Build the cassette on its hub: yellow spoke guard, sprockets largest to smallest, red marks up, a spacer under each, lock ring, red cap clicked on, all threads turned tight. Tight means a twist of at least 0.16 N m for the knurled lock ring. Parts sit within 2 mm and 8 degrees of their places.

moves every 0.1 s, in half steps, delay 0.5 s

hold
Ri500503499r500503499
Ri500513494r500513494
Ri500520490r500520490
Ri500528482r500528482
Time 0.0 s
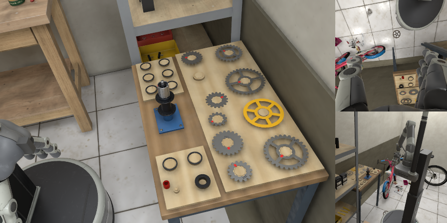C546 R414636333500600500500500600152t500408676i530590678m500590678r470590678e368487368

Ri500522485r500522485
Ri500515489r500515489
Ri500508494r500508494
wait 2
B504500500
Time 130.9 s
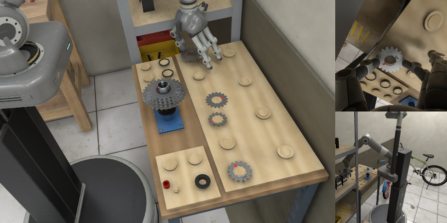C546 R503679494500600501574501433057t500458668i530601673m500539670r470602672e446532470

R498488496
R496476485
R488462462500496500500
R479454437498490500500
R471444414500488500500
R465440400500488500500
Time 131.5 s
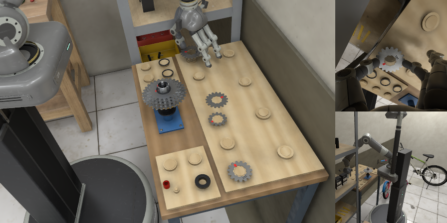C546 R503677494500600500574501433057t500458668i530600673m500539670r470599674e446531470

R464440389500486500500
R462440389498486502500
R464440389498486502500
R464442389500484502500
R464444385498484502500
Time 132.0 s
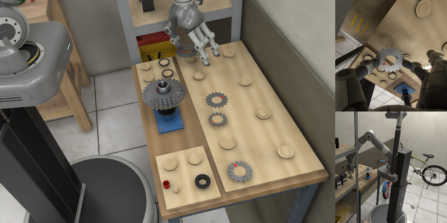C546 R499666481500600500578500438057t500458668i530600673m500539670r470599674e440519460

R464448387498486502500
R467464396498486502500
R474486405498486504500
R483516432498490504500
R492538463498494502500
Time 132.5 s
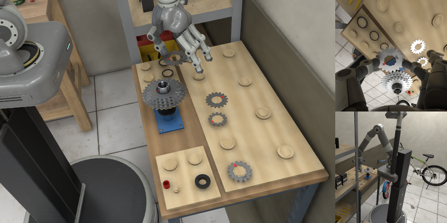C546 R489649450501600501586500449057t500458668i530600673m500539670r470599674e427503438

R498536486
R500524498
R500512500500500500500
hold
hold
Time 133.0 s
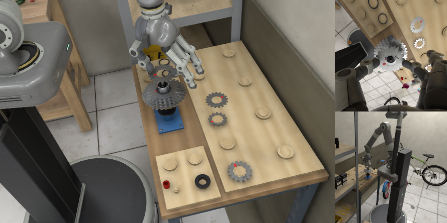C546 R481643424500600501592500461057t500459668i530600673m500539670r470599674e418497426

hold
hold
hold
hold
hold
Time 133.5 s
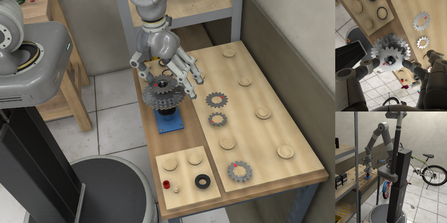C546 R480649422500600500593500462057t500459668i530600673m500539670r470599674e423499426

R500502500
R500504500
hold
R500502500
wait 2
R500500500
hold
R498502500
hold
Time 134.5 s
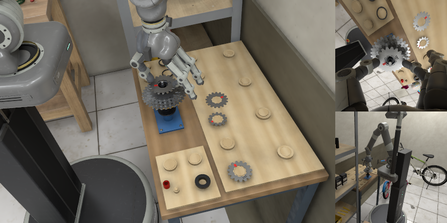C546 R480650422500600500593500462057t500459668i530600673m500539670r470599674e424500427

R498500498
hold
R500500498
hold
R500502500
R500504500
R500506500
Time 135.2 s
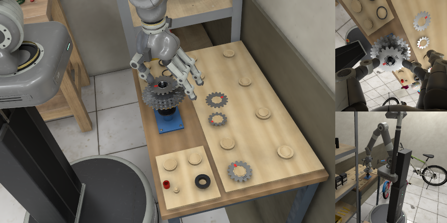C546 R480650422500600500593500462057t500459668i530600673m500539670r470599674e424500427

R500508500
R500508500
R500508500
R500508500
R500508500
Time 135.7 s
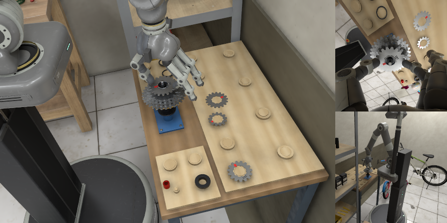C546 R480651422500600500593500462057t500459668i530600673m500539670r470599674e425500427

hold
hold
hold
R500498500i500502499r500503499
Rt500500501i500511494m500499501r500511494
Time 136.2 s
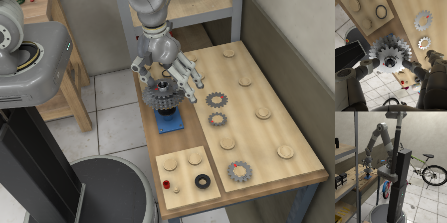C546 R480653422500600500593500462057t500459668i530600673m500539670r470599674e427501427

R500496500t500499502i500520488m500502503r500521487
R500492500t500496503i500517489m500504503r500519487
R498484500i500515489r500515489
R500476504i500508493
R505476527500496500500
R510484553500492500500t500503497m500496494
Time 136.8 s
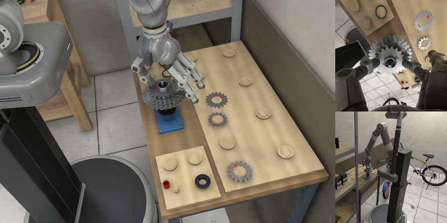C546 R480653422500600500593500462057t500458668i530606671m500539671r470606671e427501427

R517514580500490500500t500507490m500495492
R517546597500492500500t500506491
R512572594500500500500m500496492
R505584585500508500500m500496494
R498582568502514498500t500500498e555550564
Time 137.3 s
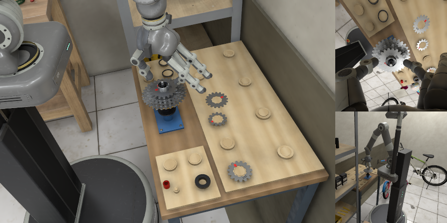C546 R481648426500600500593500464065t500454671i530624657m500543673r470624657e423499427

R494576554502518498500t500500498e544546555
R494564538500514498500t500502497e538542536
R495552526502510498500t500500503i500499501m500497499e534534524
R499536512t500500501i500501500m500501500e525524511
R500522502t500501500m500501500e516514502
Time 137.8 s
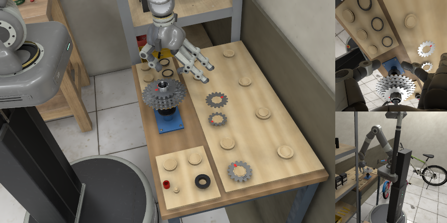C546 R484664450499600499593501464049t500462661i530625657m500534661r470624657e435508441

R500510500e508506497
R500502500t500501498e502502496
Re500500498
hold
hold
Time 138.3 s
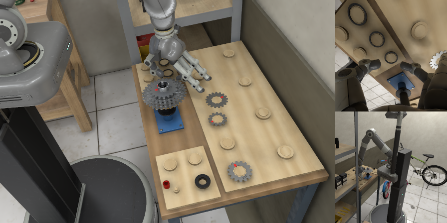C546 R483679458500600500589500455047t500462660i530625657m500533660r470624657e445518452

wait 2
R500512500
R500522500
R500526498
R500524498
R500518500
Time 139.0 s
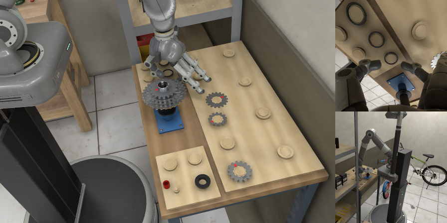C546 R483680458500600500589500455047t500464658i530624657m500534660r470624657e446519452

R500512502
R500506500
hold
hold
R500500500t500503500m500496500
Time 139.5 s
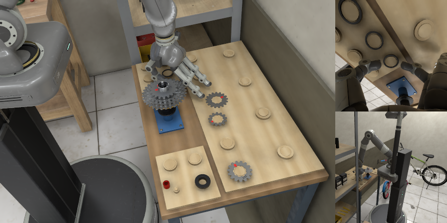C546 R483685458500600500589500455047t500464658i530624657m500534660r470624657e450523452

Rt500506500m500493500
Rt500501500i500499500m500497499r500499500
Rt500501500i500500499m500498500r500500499
Rt500505500m500495500r500501499
Rm500496501
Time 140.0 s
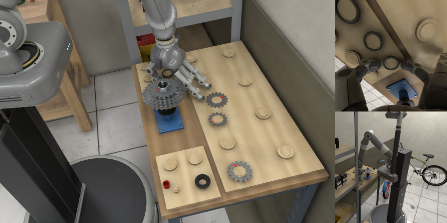C546 R483687458500600500589500455047t500464658i530624657m500534660r470624657e451524452

Rm500495500
Rt500500499m500498499r500499501
Rt500501498i500503497m500495497r500495504
Ri500500499r500493506
Rt500503499i500499501m500495498r500493506
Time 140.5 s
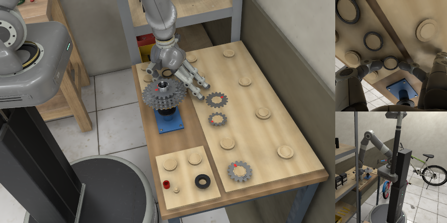C546 R483687458500600500589500455036t500468658i530619662m500528660r470625657e451524452

R500498500i500499501r500492506
R500494500r500492506
R500488500r500493505
R500482500t500503499i500499500m500496499r500494504
R500476500
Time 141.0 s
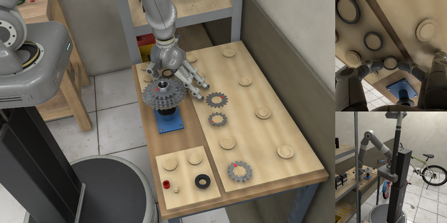C546 R483687458500600500589500455033t500469657i530616664m500526659r470620661e451524452

R500474500
R500478500i500495503r500498501
R500486500i500493504m500495499
R500494500
hold
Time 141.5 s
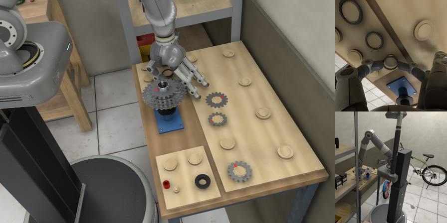C546 R483684458500600500589500455033t500470658i530615665m500526659r470610668e449522452

hold
R500488498
R499472494
R498450482498496500500
R500430468498492500500
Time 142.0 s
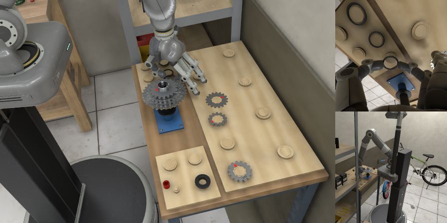C546 R483679458500600500589500455032t500470658i530608669m500526660r470608669e446519451

R500412450500492500500
R498404431500494502500
R493408417500500502500
R492420409500506502500
R490444406498510502500
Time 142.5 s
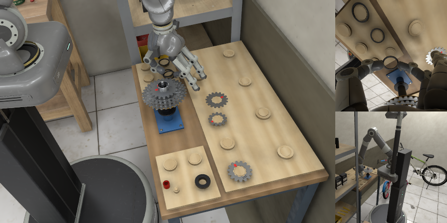C546 R483671455500600500590499457032t500470658i530608669m500526660r470607669e441515450

R490472410498512502500
R493508437498510502500
R496534465498506502500
R500536486
R500524496
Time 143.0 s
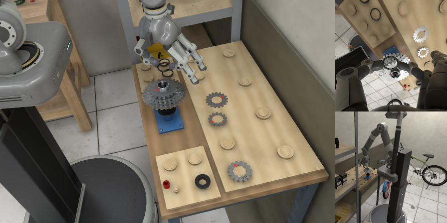C546 R482647434501600501590500457032t500470658i530608669m500526660r470608669e423500433

R498512498
hold
hold
hold
hold
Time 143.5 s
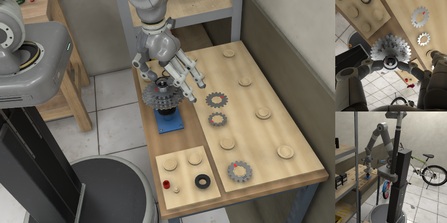C546 R480651422500600500588500452032t500470658i530608669m500526660r470608669e424500429

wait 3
R500502500
R500506500
R500508500
R500508500
R500510500
R500510500
R500508500
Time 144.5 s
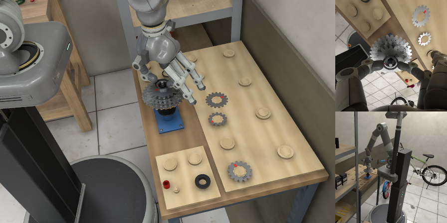C546 R480652422500600500588500452032t500470658i530608669m500526660r470608669e426501429

R500506500
hold
hold
hold
Rt500502500m500498499
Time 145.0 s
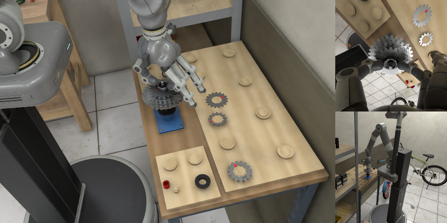C546 R480655422500600500588500452032t500470658i530608669m500525660r470608669e428502430

Rt500501500m500499500
Rt500498500m500502500
Rt500497500m500503500
Rt500495501m500505500
Rt500494500i500505497m500507500r500505497
Rt500496500i500510494m500506500r500511493
Ri500513491r500513491
Ri500510492r500511492
R498498502i500507494r500507494
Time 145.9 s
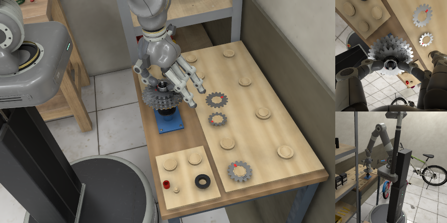C546 R480656422500600500588500452034t500469658i530608669m500527660r470608669e429502430

R498492502i500505496
R498480500
R513472508500504500500r500502498
R538468522500510500500
R568484536500516500500
